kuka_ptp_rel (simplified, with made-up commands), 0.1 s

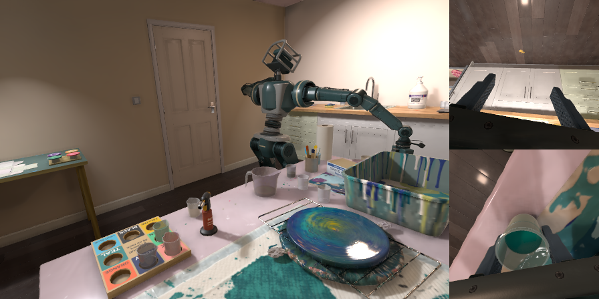R joints 75 84 -148 42 -22 49 -30, 161 -763 30, 0 0 -100, -64 -77 0, 55. L joints 109 73 -83 132 89 -83 46, 408 246 389, 49 -13 -86, 26 97 0, 87. Torso joints 423. Base. Camera -1318 -1215 539, 54 80 -26, 81 -58 -7

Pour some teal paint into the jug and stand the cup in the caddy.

R: PTP_REL {A1 2.73, A2 1.24, A3 0.00, A4 1.02, A5 -3.60, A6 0.32, A7 1.46}
R: GRIP(48.6)
L: PTP_REL {A1 0.00, A2 0.08, A3 0.01, A4 0.04, A5 0.01, A6 0.01, A7 -0.03}
